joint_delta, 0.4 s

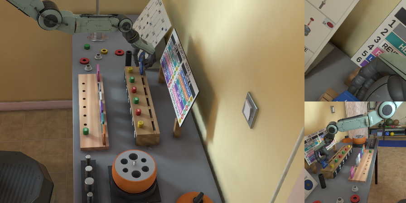R joints -23 37 46 -9 -51 16, 740 273 118, -7 -2 -100, 98 18 -7, 25, tips 19 34 148, 31 78 150, 8 78 149, -14 48 79. Torso joints 825. Base. Camera 695 -1397 1254, 5 77 -63, 100 0 8

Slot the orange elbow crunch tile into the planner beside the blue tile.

R504476610512415480501t500500500i500500500m500500500r500500501 B500500500
